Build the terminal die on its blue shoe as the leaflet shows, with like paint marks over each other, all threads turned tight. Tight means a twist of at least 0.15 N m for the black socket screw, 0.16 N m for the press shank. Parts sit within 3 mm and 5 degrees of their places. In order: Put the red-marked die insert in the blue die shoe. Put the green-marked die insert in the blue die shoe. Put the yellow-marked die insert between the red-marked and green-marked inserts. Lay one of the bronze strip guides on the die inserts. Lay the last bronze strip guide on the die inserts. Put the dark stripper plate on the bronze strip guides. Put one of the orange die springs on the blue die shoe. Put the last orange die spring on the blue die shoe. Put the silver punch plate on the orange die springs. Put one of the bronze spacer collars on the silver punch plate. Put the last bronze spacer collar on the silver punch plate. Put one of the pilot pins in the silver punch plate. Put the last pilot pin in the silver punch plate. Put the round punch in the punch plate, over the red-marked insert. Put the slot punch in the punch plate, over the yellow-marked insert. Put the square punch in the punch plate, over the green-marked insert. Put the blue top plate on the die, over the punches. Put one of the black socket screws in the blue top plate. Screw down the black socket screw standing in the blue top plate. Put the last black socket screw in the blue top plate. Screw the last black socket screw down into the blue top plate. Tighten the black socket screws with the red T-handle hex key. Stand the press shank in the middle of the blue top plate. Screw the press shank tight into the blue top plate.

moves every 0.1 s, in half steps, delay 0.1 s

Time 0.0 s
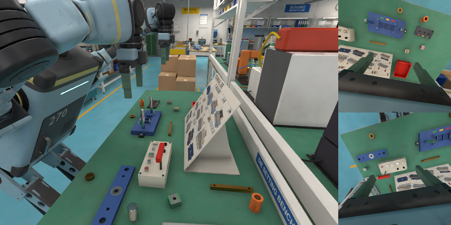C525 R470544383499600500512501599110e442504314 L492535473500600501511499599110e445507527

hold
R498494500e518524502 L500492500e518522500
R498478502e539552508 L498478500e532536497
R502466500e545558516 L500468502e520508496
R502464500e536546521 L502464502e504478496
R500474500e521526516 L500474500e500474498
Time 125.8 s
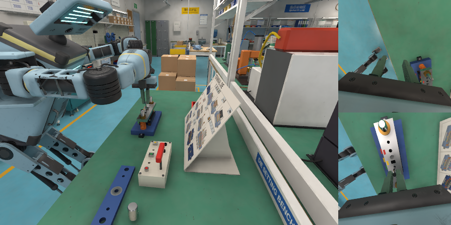C525 R469582451501600500599499488011e448537378 L447574519500600500580500440045e404527583

R500510500
R500510500
R500512500
R500512500
R500512500
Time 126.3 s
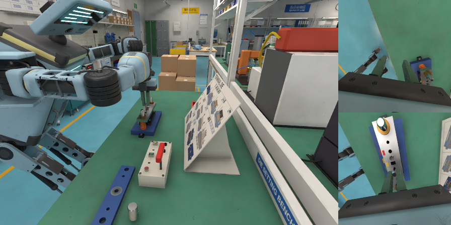C525 R469585452501600500599499488011e448539378 L447574519500600500580500440045e404527583

R500510500
R500512500
R500512500
R500510500
R500510500
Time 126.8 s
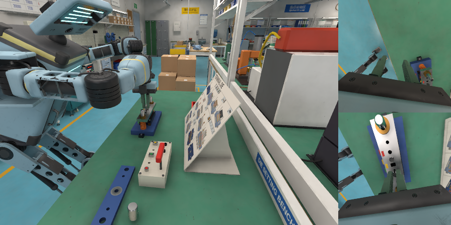C525 R469588452501600500599499488011e448540378 L447574519500600500580500440045e404527583

R500512500
R500512500
R500512500
R500510500
R500508500
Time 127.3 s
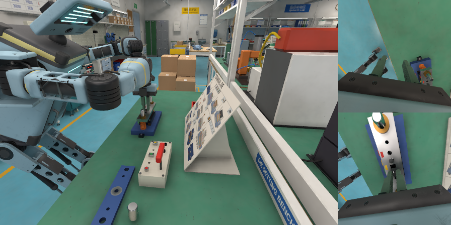C525 R469591452501600499599499488011e448542378 L448574519500600500580500440045e404527583

hold
hold
R500500500500500500510
R500500500500500500508
hold
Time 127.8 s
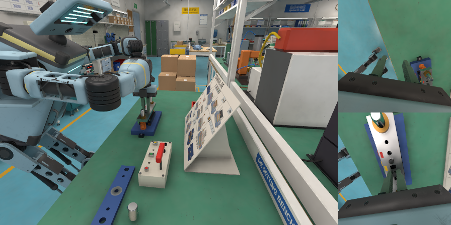C525 R469592452501600499599499488021e448542378 L447574519500600500580500440045e404527583

hold
R500498500
R500488500500500502500
R500476498502500502500
R503458490
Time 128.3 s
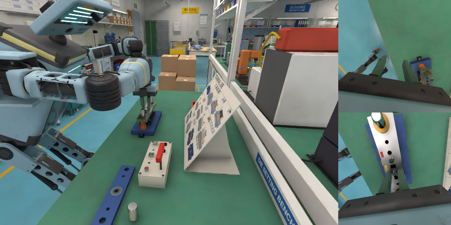C525 R469590452500600500599500488019e448542378 L448574519500600500580500440045e404527583

R506444475500500500513
R509444451
R512452424
R515468406
R514482398
